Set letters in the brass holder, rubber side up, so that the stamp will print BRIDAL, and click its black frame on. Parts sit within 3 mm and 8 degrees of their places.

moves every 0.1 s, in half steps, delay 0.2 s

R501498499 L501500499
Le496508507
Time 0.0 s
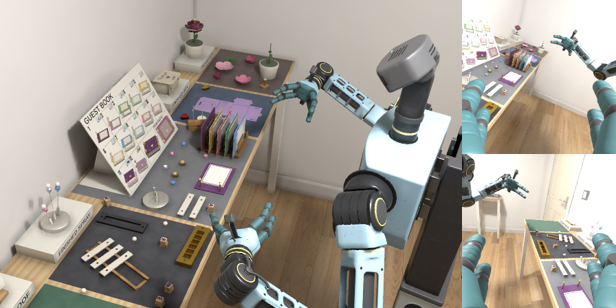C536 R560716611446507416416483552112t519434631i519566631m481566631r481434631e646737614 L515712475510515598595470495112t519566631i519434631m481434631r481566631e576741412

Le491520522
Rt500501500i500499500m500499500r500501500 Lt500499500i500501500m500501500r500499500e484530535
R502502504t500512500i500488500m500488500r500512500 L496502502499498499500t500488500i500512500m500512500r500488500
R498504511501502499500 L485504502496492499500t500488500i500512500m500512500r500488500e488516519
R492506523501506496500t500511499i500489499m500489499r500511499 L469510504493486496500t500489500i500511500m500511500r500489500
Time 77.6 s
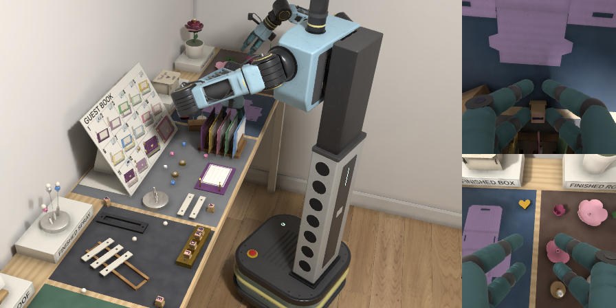C536 R532738763444582513524501597033t519476631i519524631m481524631r481476631e632720771 L515781684499600496597500476004t519508631i519488631m481483631r481514632e476720621

Lt500498500i500505500m500501500
L501496501t500498499i500503499m500503499r500495499
L505480510500498500500t500495498i500506497m500507498r500492498
L503458517501494501500t500496498i500505497m500506498r500493498
L497428521501484501500
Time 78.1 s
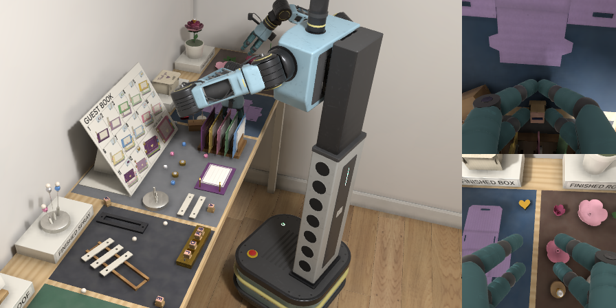C536 R532738763444582513524501597033t519476631i519524631m481524631r481476631e632720771 L515781684499600496597500476000t519505631i519492631m481483631r481513631e476720621

L481404515501472501500
L454386493501458501500
L434380469501450501500
L414384445501444501500
L404396427501438501500
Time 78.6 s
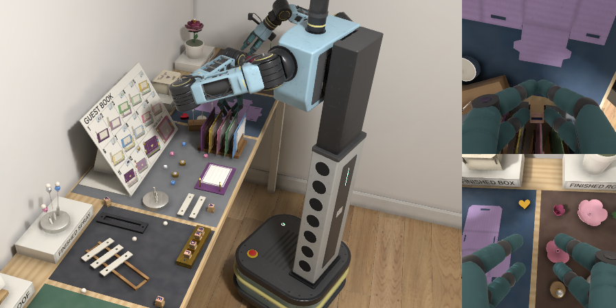C536 R532738763444582513524501597033t519476631i519524631m481524631r481476631e632720771 L510761686499600498600501497000t519504631i519492631m481483631r481512631e473712620

L397416411501434501500i500504498
L395438395500432503500
L396460382500430503500t500498499
L399480374500428503500i500504498
L404498368500424503500
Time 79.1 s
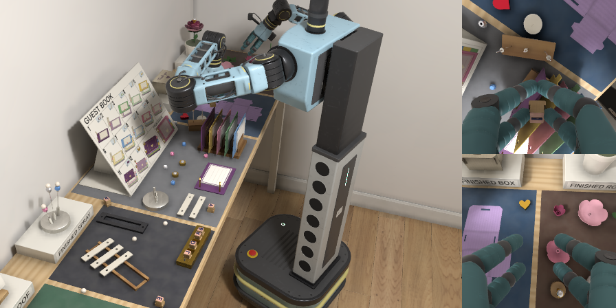C536 R532738763444582513524501597033t519476631i519524631m481524631r481476631e632720771 L491746670499600499593501537000t519504631i519491631m481483631r481512631e476701594

L413512362499422504500
L425520357497422506500
L439522351497422506500
L454522346497420506500e614438415
L471524343499420504500e619442430
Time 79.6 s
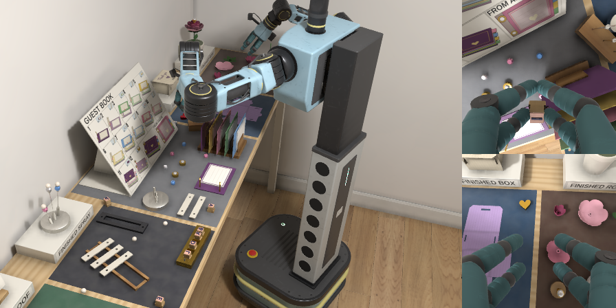C536 R531738763444582513524501597033t519476631i519524631m481524631r481476631e632720771 L472746643498600499560502580000t519504631i519491631m481483631r481512631e494689567

L490526340499420504500e625448441
L505526341496420504500
L517526341496420504500
L524526342496422504500i500503498
L526526342496422502500e606466489
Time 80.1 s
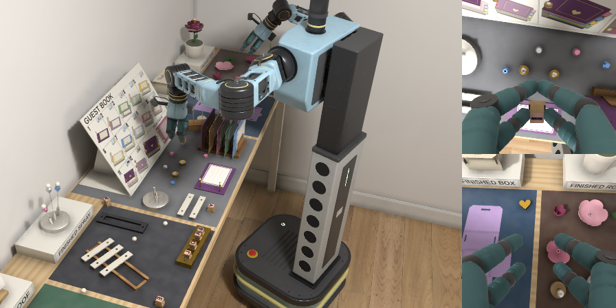C536 R531738762444582513524501597033t519476631i519524631m481524631r481476631e632720771 L468753607497600496501504600000t519504631i519491631m481483631r481512631e520677555

L528526343496424502500e592478495
L529526342496426502500
L531526343496428502500i500504499
L532528342494430500500
L532528344494432500500e537502501
